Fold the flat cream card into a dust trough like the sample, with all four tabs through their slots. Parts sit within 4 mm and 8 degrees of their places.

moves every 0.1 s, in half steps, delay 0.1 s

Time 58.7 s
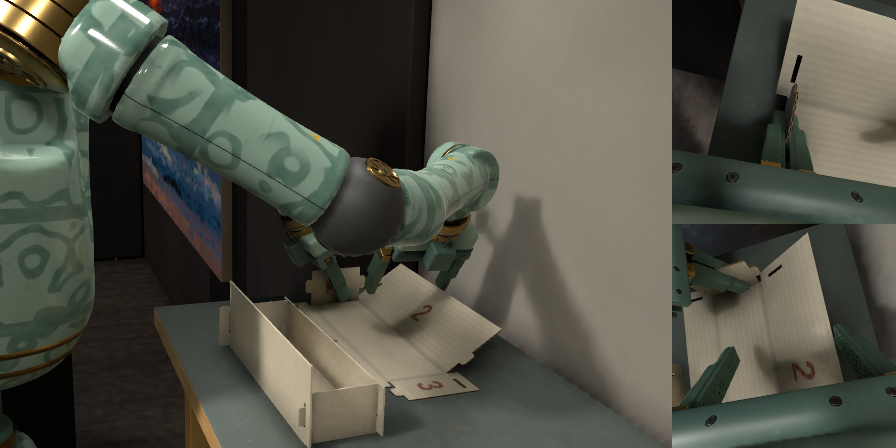C513 R525587532474582551592506538101e509540438 L507601552541589518537502407001e424527573

R452474485
R449480487
R449486489 L502498500500498500500
R455492492
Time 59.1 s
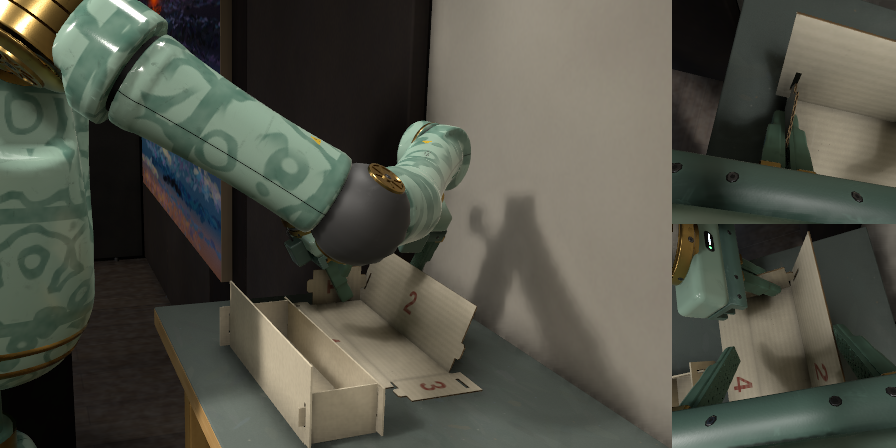C513 R515582529473582551592506539100e508541432 L508601552542589518537502407001e424527572

R463496493
R478498497
hold
R494500501
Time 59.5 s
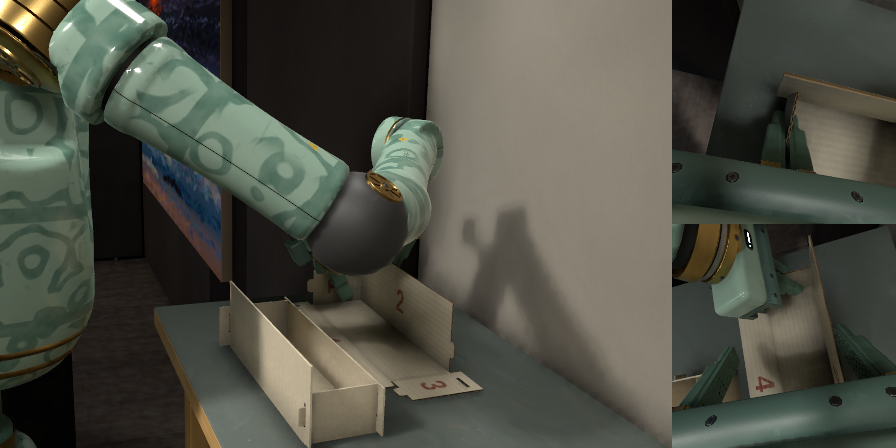C513 R509581528473582551592506538101e508542430 L508601552542589518537502407001e424527573

L500500500
R496496499502500502500
R510482503500514502500
R524466503498528502500
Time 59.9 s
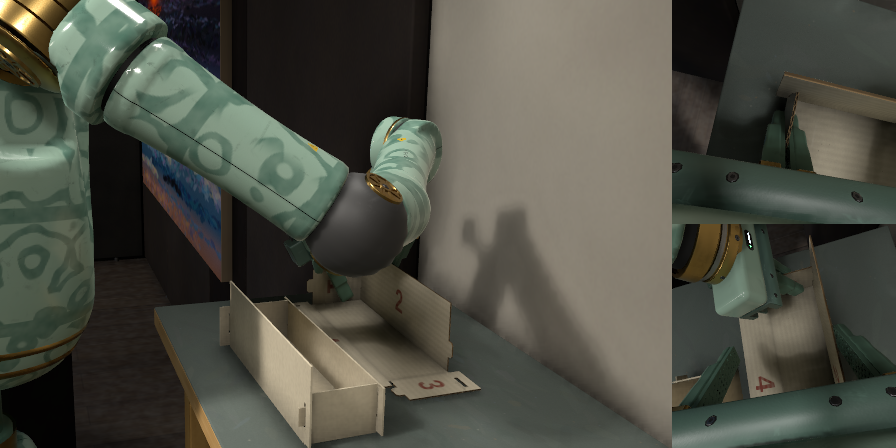C513 R509580529475582552594507534100e508542429 L508601552542589518537501407001e424527573

R528460490498534502500
R522464473498536502500
R522478459496536499500e496502459 L500498500
R523490453496536499500 L504498501
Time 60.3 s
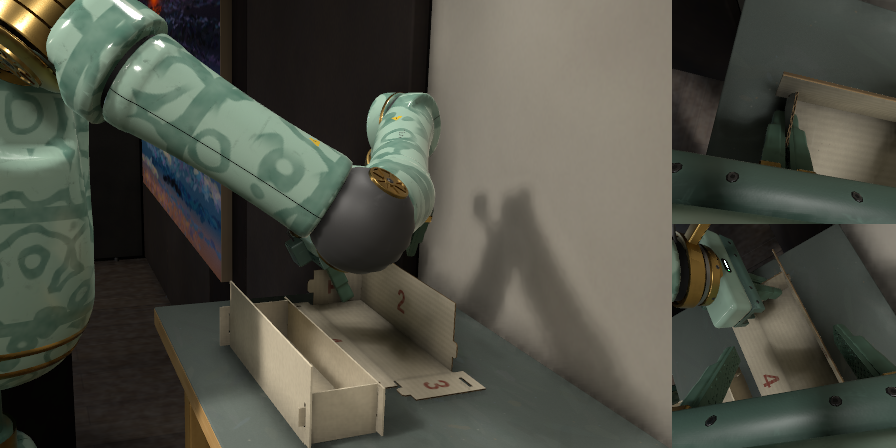C513 R515573523489583554599508507100e508541423 L508601552541589519538502407001e425527572

R527498453498536502500 L508498503
R531502454498536502500 L510500503
R533502454496536501500 L513500506
R535502454496536501500 L515498506
